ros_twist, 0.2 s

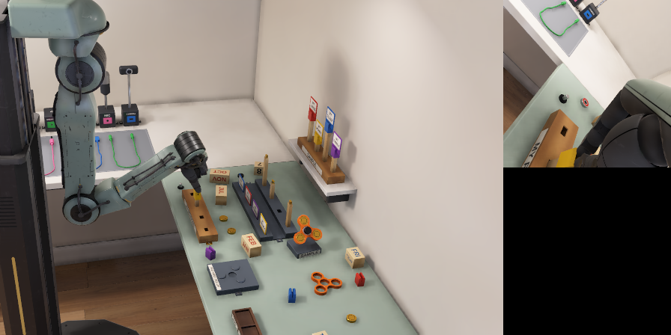R 379 148 877, 28 10 -96, -10 99 7, 0, tips 18 49 148, 22 66 151, 8 53 83, -13 49 74. Base. Camera 259 -1563 1945, 14 85 -50, 99 -13 6

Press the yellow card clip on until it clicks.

twist: {linear: {x: 0.000, y: 0.004, z: 0.035}, angular: {x: 0.00, y: 0.00, z: 0.00}}
gripper: {position: 0.000}
thumb: {thumb_x: 0.000, thumb_y: 0.000, thumb_z: 0.000}
index: {index_x: 0.000, index_y: 0.000, index_z: 0.000}
middle: {middle_x: 0.000, middle_y: 0.000, middle_z: -0.012}
ring: {ring_x: 0.000, ring_y: 0.003, ring_z: -0.014}
cmd_vel: {linear: {x: 0.000, y: 0.000}, angular: {z: 0.00}}
